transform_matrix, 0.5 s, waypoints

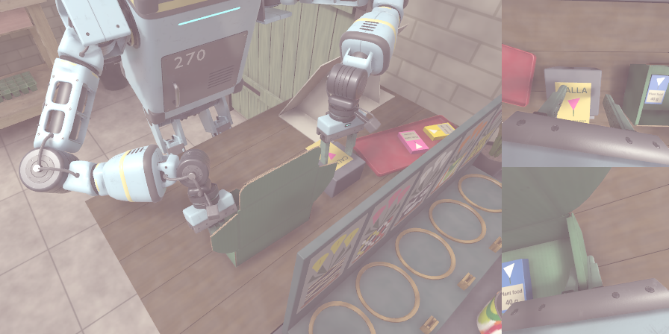R 489 -204 21, 47 0 -88, 1 -100 0, 9. L 487 156 118, 12 -2 -99, -16 -99 0, 68. Base. Camera 873 -387 736, -56 39 -73, 57 82 0
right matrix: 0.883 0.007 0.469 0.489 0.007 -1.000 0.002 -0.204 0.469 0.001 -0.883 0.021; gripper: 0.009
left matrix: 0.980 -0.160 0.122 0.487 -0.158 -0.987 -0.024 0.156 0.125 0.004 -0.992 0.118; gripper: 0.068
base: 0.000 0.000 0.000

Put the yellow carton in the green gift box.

right matrix: 0.881 0.006 0.473 0.489 0.007 -1.000 0.000 -0.204 0.473 0.003 -0.881 0.021; gripper: 0.000
left matrix: 0.950 -0.288 0.119 0.496 -0.286 -0.958 -0.035 0.322 0.124 0.000 -0.992 0.107
